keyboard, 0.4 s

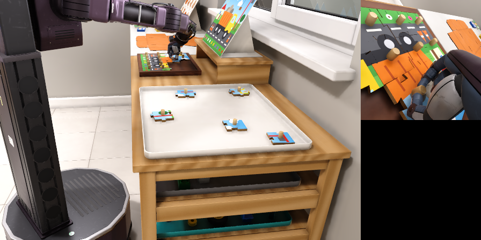R -27 391 1494, 0 100 6, -52 -5 85, 2, tips 16 28 90, 16 48 92, 5 37 54, -9 35 49, -18 35 44. Base. Camera 1161, 1 43 90, 100 -2 0

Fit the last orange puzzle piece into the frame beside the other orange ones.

> f4 w1 i1 x1 thumb -1 -5 2 index -1 4 3
